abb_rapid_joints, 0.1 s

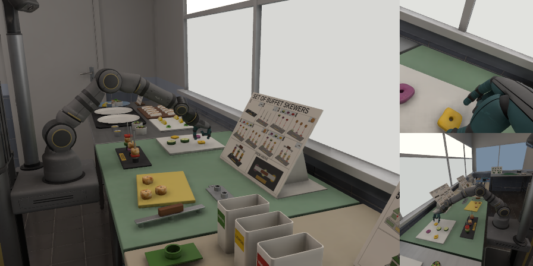R joints -11 39 -3 80 29 20 3, 652 144 44, 7 42 -91, 99 -16 0, 29, tips 13 11 105, 13 68 106, 5 36 62. Torso joints 487. Base. Camera 129 -1328 473, 32 91 -25, 94 -33 -1
MoveAbsJ [-10.7,38.9,-3.2,80.3,29.1,19.9,3.1], vmax, fine, tool0;
g_MoveTo 28.5;
Set_thumb [12.8,11.0,104.7];
Set_index [12.6,68.1,105.7];
Set_middle [5.3,36.3,62.0];
Set_torso [487.4];
Set_base [0.0,0.0,0.0];

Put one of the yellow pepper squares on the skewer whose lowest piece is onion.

MoveAbsJ [-11.3,40.9,-2.6,80.2,29.4,17.7,3.0], vmax, fine, tool0;
g_MoveTo 28.3;
Set_thumb [12.9,11.7,104.7];
Set_index [12.6,67.6,105.7];
Set_middle [5.3,36.4,61.7];
Set_base [0.2,0.1,0.0];
